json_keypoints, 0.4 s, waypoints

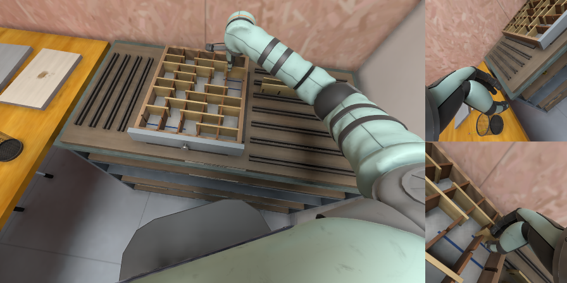R 627 -243 110, -5 3 -100, 91 -41 -5, 16, tips 12 25 105, 17 53 105, 4 53 105. L 403 390 228, 0 0 -100, -90 43 0, 25, tips 13 -20 104, 18 -58 105, 3 -58 105. Base. Camera 123 -18 588, 42 -15 -89, -27 -96 4
{"right": {"points": [632.3, -246.1, 229.8, 610.1, -235.8, 110.9, 643.2, -250.5, 109.0], "thumb": [12.5, 24.5, 104.7], "index": [17.0, 53.5, 104.8], "middle": [3.8, 53.3, 105.2]}, "left": {"points": [403.1, 390.7, 348.4, 382.4, 399.8, 228.4, 423.3, 380.4, 228.4], "thumb": [12.6, -20.1, 104.0], "index": [17.9, -57.8, 104.9], "middle": [3.1, -58.2, 104.9]}, "base": [0.0, 0.0, 0.000]}

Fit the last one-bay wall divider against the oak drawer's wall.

{"right": {"points": [631.8, -245.7, 212.6, 609.3, -235.5, 93.7, 643.0, -250.6, 91.8], "thumb": [12.3, 24.7, 104.6], "index": [18.0, 54.0, 105.8], "middle": [3.8, 54.0, 105.6]}, "left": {"points": [403.4, 390.6, 348.2, 382.5, 399.7, 228.2, 423.6, 380.2, 228.2], "thumb": [12.6, -20.3, 104.1], "index": [18.3, -57.7, 104.8], "middle": [2.6, -58.2, 104.9]}, "base": [0.0, -0.1, 0.000]}
